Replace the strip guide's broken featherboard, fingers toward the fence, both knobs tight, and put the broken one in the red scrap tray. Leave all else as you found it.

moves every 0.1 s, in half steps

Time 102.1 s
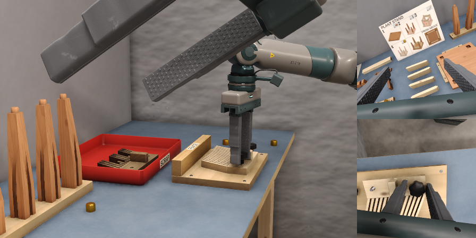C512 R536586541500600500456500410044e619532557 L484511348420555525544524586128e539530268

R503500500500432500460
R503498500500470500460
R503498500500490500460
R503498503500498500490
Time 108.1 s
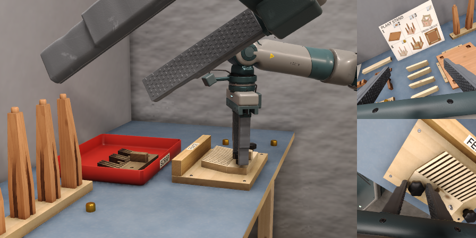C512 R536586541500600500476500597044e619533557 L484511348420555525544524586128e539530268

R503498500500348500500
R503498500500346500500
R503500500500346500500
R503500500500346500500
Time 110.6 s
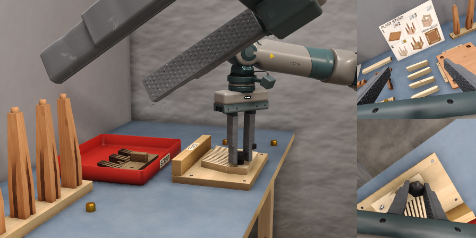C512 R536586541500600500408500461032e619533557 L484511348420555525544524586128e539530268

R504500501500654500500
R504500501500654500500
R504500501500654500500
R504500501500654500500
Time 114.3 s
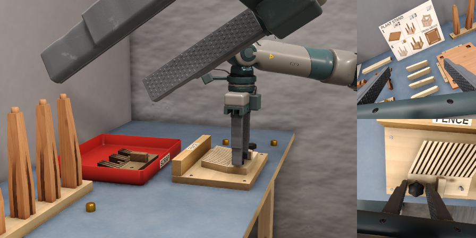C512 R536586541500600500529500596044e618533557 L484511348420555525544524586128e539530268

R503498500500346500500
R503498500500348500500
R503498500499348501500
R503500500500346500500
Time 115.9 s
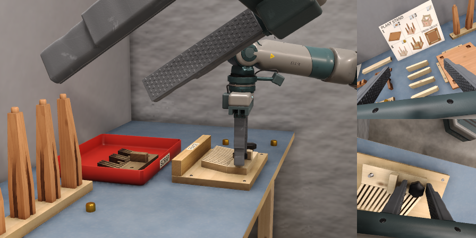C512 R536586541500600500481500402044e619532557 L484511348420555525544524586128e539530268

R501498501500490500460
R501498501500498500490
R501498501500500500490
R501498501500500500490
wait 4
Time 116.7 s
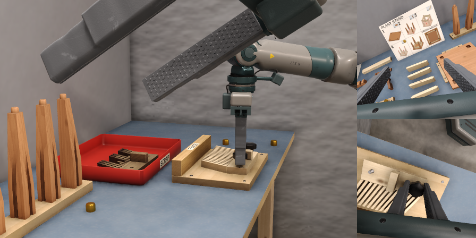C512 R536586541500600500485500401032e619532557 L484511348420555525544524586128e539530268

R501498501500548500500
R501498501500596500500
R501498501500634500500
R503498503500648500500
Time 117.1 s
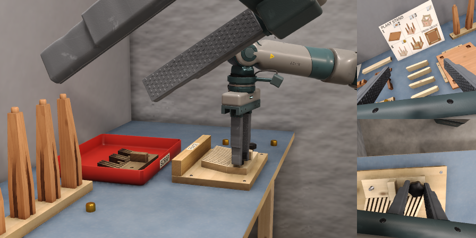C512 R536586541500600500441500420032e619532557 L484511348420555525544524586128e539530268

R503498503500654500500
R503498503500656500500
R503498503500656500500
R503498503500656500500e496498499
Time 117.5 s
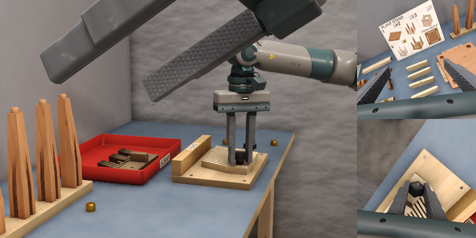C512 R536586541500600500400500491032e619533557 L484511348420555525544524586128e539530268

R503498503500656500500
R503498503500656500500
R504498501500656500500
R506498503500656500500
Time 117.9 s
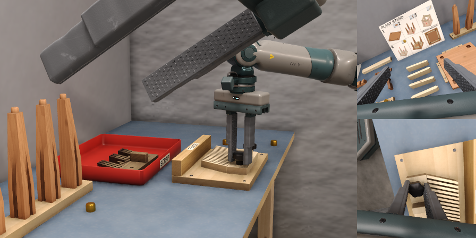C512 R536586541500600500428500569032e619533557 L484511348420555525544524586128e539530268

R506498503500656500500
R506498503500656500500
R506498503500656500500
R504498501500656500500e496496499
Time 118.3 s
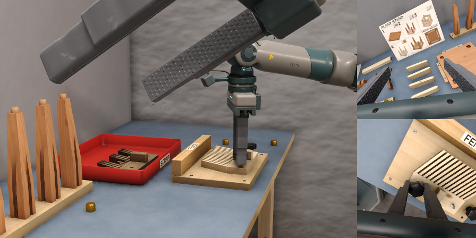C512 R536586541500600500505500600032e619533557 L484511348420555525544524586128e539530268

R506498500500656500500
R506498500500656500500
R506498500500656500500
R506498500500656500500
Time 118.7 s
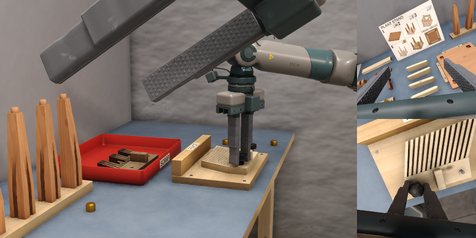C512 R536587541500600500579500562032e619533557 L484511348420555525544524586128e539530268

R506498500500656500500
R506498500500656500500
R506498500500656500500
R504498498500656500500
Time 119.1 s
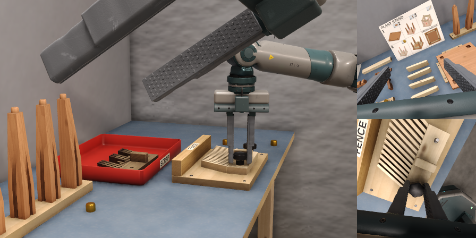C512 R536587541500600500598500481032e618534557 L484511348420555525544524586128e539530268

R504498498500652500500
R503498500500618500500
R503498500500570500512
hold
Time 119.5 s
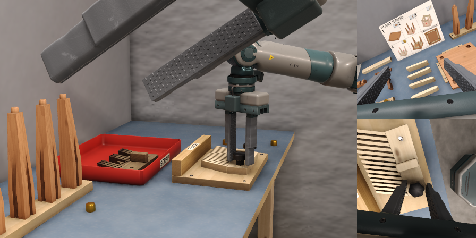C512 R536586541500600500570500429044e618535557 L484511348420555525544524586128e539530268

hold
R503500500
hold
hold
hold
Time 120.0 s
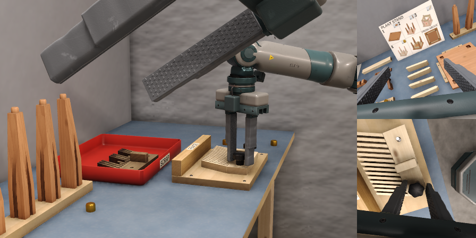C512 R536587541500600500569500427044e618535557 L484511348420555525544524586128e539530268

R503498500499454501500
R501498501499408501500
R501498501499372501500
R503498500501358501500
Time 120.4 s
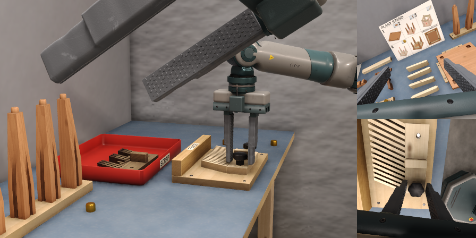C512 R536587541500600499594500467044e619535557 L484511348420555525544524586128e539530268

R503498500501354501500
R503498500500352500500e500490500
R503498500500350500500
R501498501500350500500
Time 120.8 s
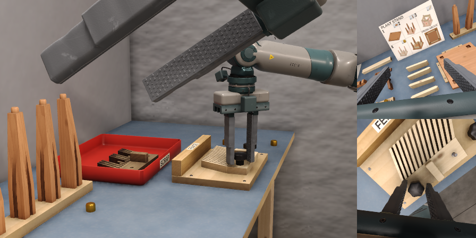C512 R536587541500600500588500547044e619534557 L484511348420555525544524586128e539530268

R503498500500350500500
R503498500500352500500
R503500500500352500500
R503500500500350500500
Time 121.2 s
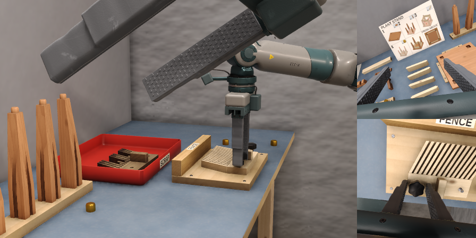C512 R536587541500600500525500597044e618533557 L484511348420555525544524586128e539530268

R503500500500350500500
R503498500500350500500
R503498500499350499500
R501498501499350499500
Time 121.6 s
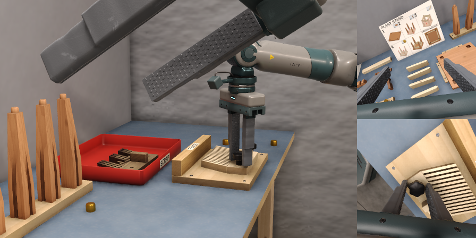C512 R536587541501600500445500584044e619533557 L484511348420555525544524586128e539530268

R501498501499352499500
R501498501499352501500
R503498500499352501500
R503498500500350500500e500494500
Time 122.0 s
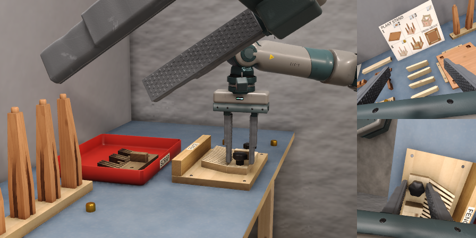C512 R536587541500600500401500517044e619533557 L484511348420555525544524586128e539530268

R503498500500350500500
R503498500500350500500
R503500500500350500500
R501500501500350500500
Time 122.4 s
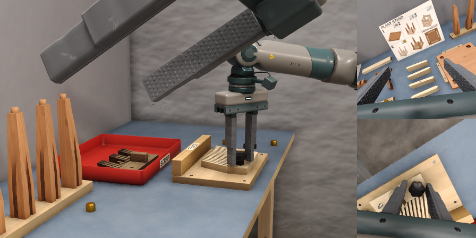C512 R536587541500600500421500438044e619532557 L484511348420555525544524586128e539530268

R501498501500354500500
R501498501500388500500
R503498500500434500460
R503498500500472500460
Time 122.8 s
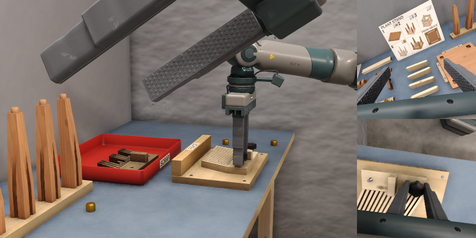C512 R536587541500600500468500405032e619532557 L484511348420555525544524586128e539530268

R504498501500492500467
hold
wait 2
R504498501500546500500
R504498501500592500500
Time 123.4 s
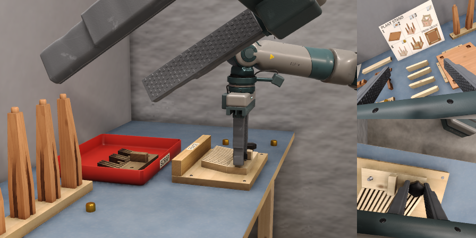C512 R536587541500600500466500406032e619532557 L484511348420555525544524586128e539530268

R504498501500628500500
R504498501500644500500
R504498501500648500500e496498499
R504498501500650500500
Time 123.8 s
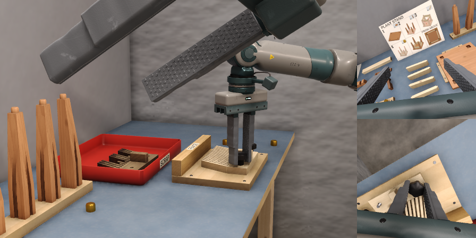C512 R536587541500600500412500453032e619533557 L484511348420555525544524586128e539530268

R504498501500650500500
R504498501500652500500
R504498501500652500500
R504498501500652500500
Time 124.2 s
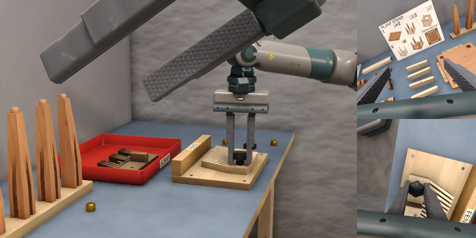C512 R536587541500600500406500533032e619533557 L484511348420555525544524586128e539530268

R504498501500650500500
R504498501500650500500
R504498501500652500500
R504498501500652500500e500496500
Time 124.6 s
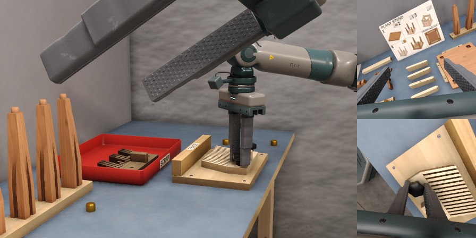C512 R536587541500600500461500592032e619534557 L484511348420555525544524586128e539530268

R504498501500652500500
R504498501500650500500
R504498501500650500500
R504498501500652500500
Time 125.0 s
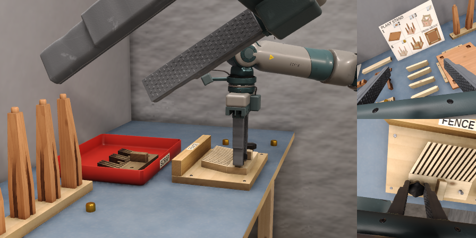C512 R536587541500600500542500591032e619533557 L484511348420555525544524586128e539530268

R504498501500652500500
R504498501500652500500
R504498501500650500500
R504498501500650500500
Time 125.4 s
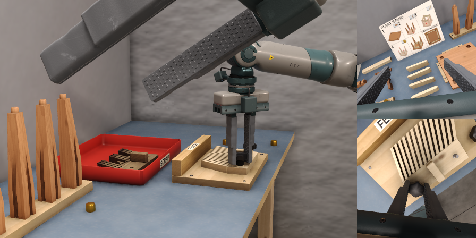C512 R536587541500600500595500530032e619534557 L484511348420555525544524586128e539530268

R504500501500650500500
R504500501500652500500
R504500501500650500500
R504500501500618500500
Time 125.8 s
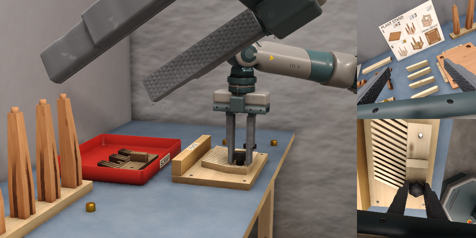C512 R536587541500600500588500452033e619535557 L484511348420555525544524586128e539530268

R504498501500572500511
hold
R503498500
hold
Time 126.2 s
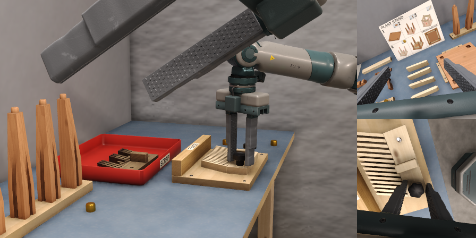C512 R536587542500600500569500428044e619535557 L484511348420555525544524586128e539530268

hold
hold
R503472500500482500500
R503444503500460500500e494464497 Le500498500
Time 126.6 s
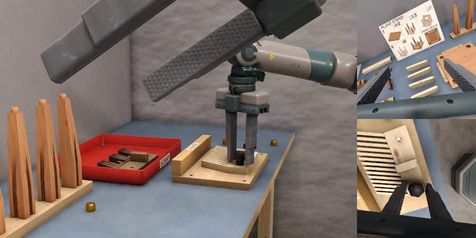C512 R536585541500600500572500430044e619535557 L484511348420555525544524586128e539530268

R505426513500426500500e503438500
R509428525500400500503e507436501
R516450542500382500500e517456505
R518474555500374500500
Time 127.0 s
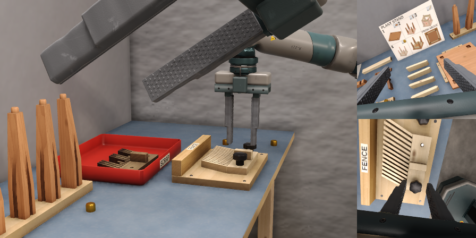C512 R537575546500600500597500477047e620526557 L484511348420555525544524586128e539530268

R521492563500370500500
R521502566500370500503
R522504567500370500500
R522504567500370500500
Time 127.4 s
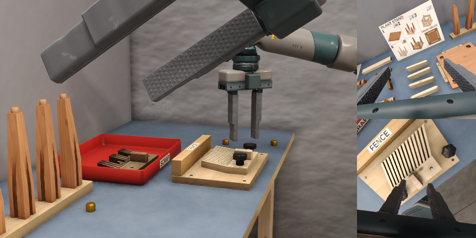C512 R540575556500600500588500547050e623526559 L484511348420555525544524586128e539530268

R522504567500370500500
R521504569500370500503
R521504569500368500500
R521504566500368500500
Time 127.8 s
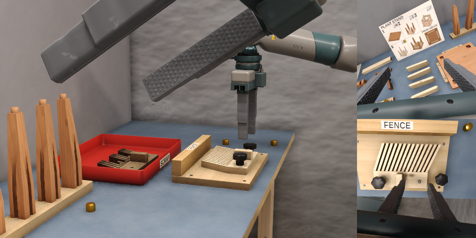C512 R544576567501600500535500594053e626526560 L484511348420555525544524586128e539530268

R521504566501368501500
R521504566501370501500
R521504566501372501503
R521504563500378500500
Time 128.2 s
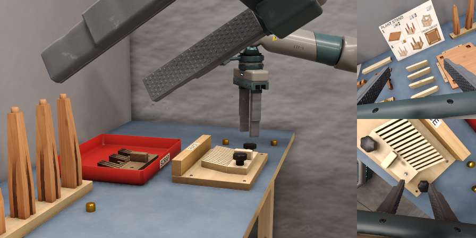C512 R547577577500600500464500593056e628526560 L484511348420555525544524586128e539530268

R517504552500398500500
R511502532500434500500
R506500517
R503498506
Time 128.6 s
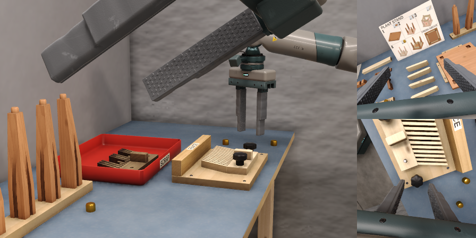C512 R548578583500600500433500574056e629526561 L484511348420555525544524586128e539530268

hold
hold
R501518499500484500494
R501536499500468500492
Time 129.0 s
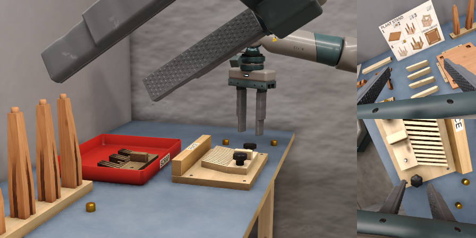C512 R548579583500600500430500571048e629526561 L484511348420555525544524586128e539530268

R503554500500466500500
R503558500500472500500
R503556500
R501548499
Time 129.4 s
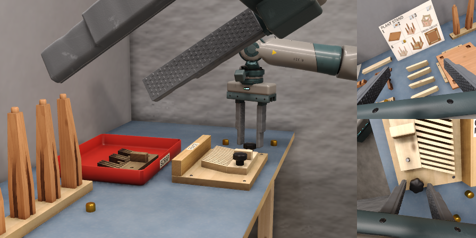C512 R548588583501600500420500560048e629531561 L484511348420555525544524586128e539530268

R501532499
hold
R503504500
hold
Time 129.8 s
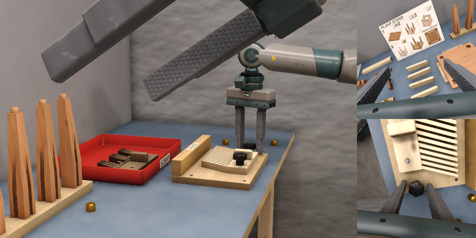C512 R548591583501600500420500560048e630533561 L484511348420555525544524586128e539530268

R503500500499500501460
R503500500499500501460
R503498500500500500461
hold
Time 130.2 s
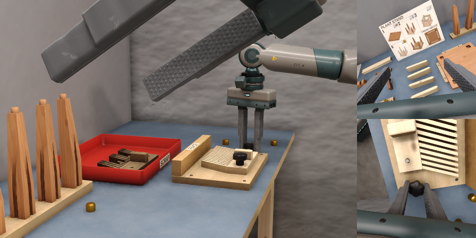C512 R548591583500600500420500560032e630533561 L484511348420555525544524586128e539530268

hold
hold
R501474499501464501500
R501450499499428501500
R500436492499394501500e491464497
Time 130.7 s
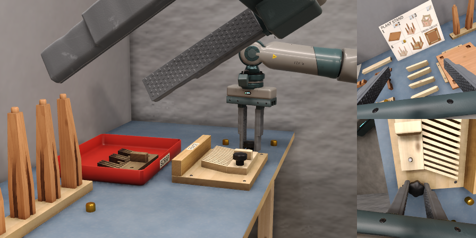C512 R548589583500600500412500547032e630532561 L484511348420555525544524586128e539530268

R498442482500378500500
R496462466500370500500
R494482456500366500500
R492494446500364500500
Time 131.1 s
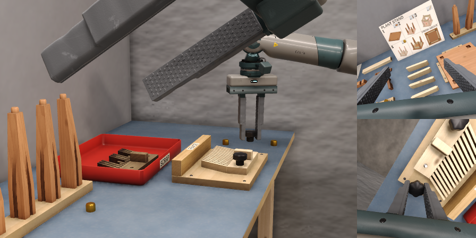C512 R547581579500600500402500480032e630527561 L484511348420555525544524586128e539530268

R492500444500366500500
R492504444500370500500
R492504446499380499500
R494502462499414499500
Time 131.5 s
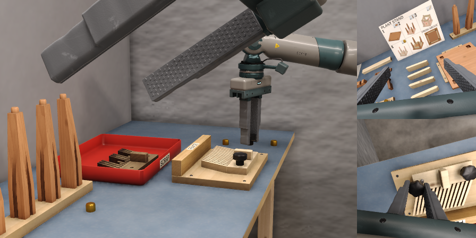C512 R546582570500600500440500420032e630528561 L484511348420555525544524586128e539530268

hold
hold
hold
hold
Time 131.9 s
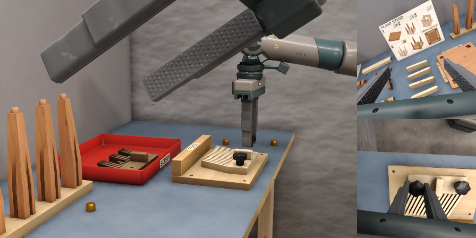C512 R545582567500600500458500409032e629528561 L484511348420555525544524586128e539530268

hold
R501502499
R500506500
R500508500501498501500
R500510500
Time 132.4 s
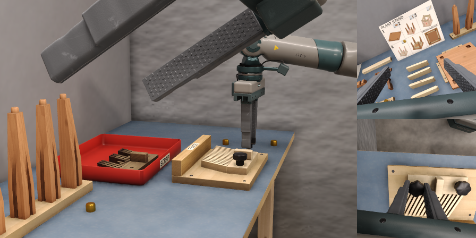C512 R545583567500600500459500409032e629529561 L484511348420555525544524586128e539530268

R503514500
R503516500499500501500
R503512500
hold
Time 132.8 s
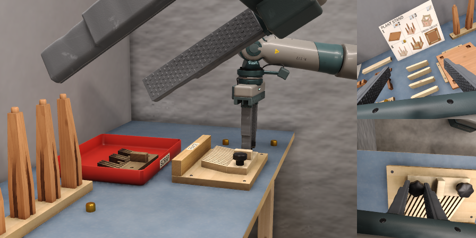C512 R545586567500600500459500409032e629530561 L484511348420555525544524586128e539530268

hold
hold
R503500500500548500500
R503500500500596500500
R504500501500634500500
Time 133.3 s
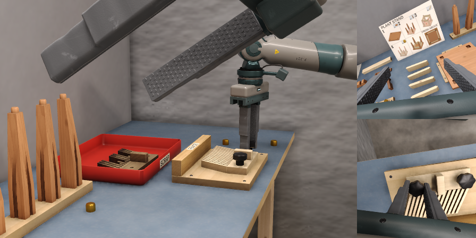C512 R545586567500600500434500425032e629530561 L484511348420555525544524586128e539530268

R503500503500646500500e497498500 Le501498501
R503500503500650500500
R504500501500652500500
R506500503500654500500
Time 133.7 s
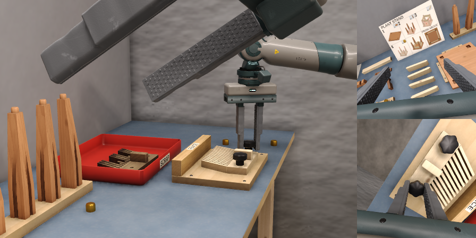C512 R545586567500600500400500498032e629530561 L484511348420555525544524586128e539530268

R506500503500654500500
R506500503500654500500
R506500503500654500500
R506500503500654500500
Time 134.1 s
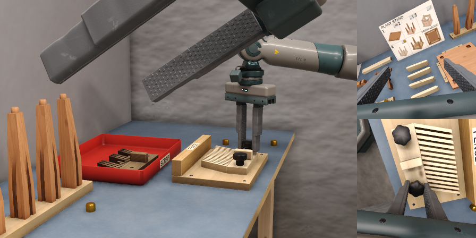C512 R545586567500600500433500574032e629530561 L484511348420555525544524586128e539530268

R507500501500654500500e503498500
R507500501500654500500
R507500501500654500500
R507500501500654500500
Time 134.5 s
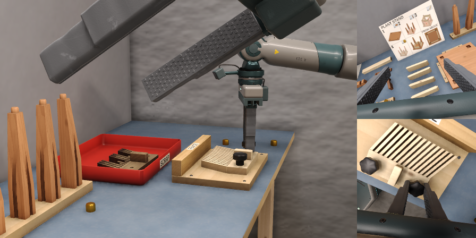C512 R545586567500600500512500599032e629530561 L484511348420555525544524586128e539530268

R508500500500654500500
R507500498500654500500
R507500498500654500500
R507500498499654499500
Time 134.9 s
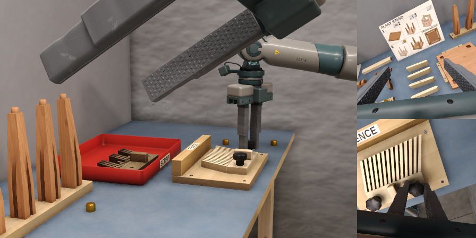C512 R545586567500600500582501557032e629531561 L484511348420555525544524586128e539530268

R507500498499654499500
R507500498499654499500
R506500497499654499500e496498499 Le501498499
R506500497499654499500
